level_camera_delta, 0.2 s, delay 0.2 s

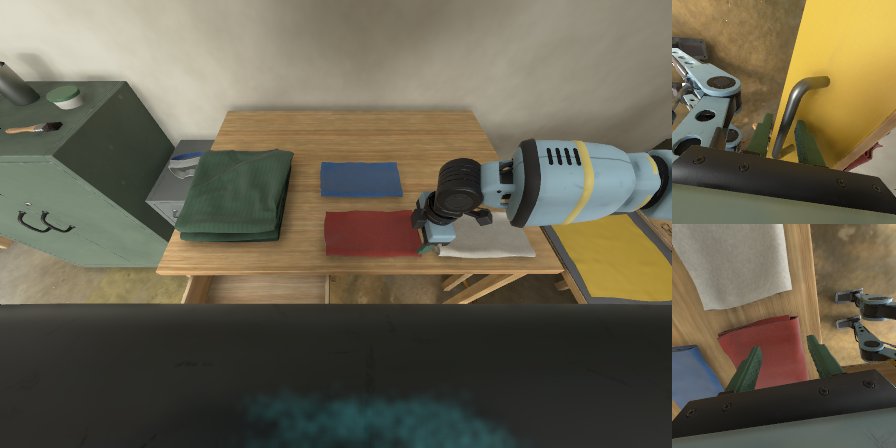R 212 497 278, 0 100 7, 1 7 -100, 62. L -209 670 -71, 25 74 62, -1 -64 77, 32. Base. Head 0 57. Camera 1353, 0 84 54, 100 0 0

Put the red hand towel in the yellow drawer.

R500500500 L497500497499500501500 B500500500
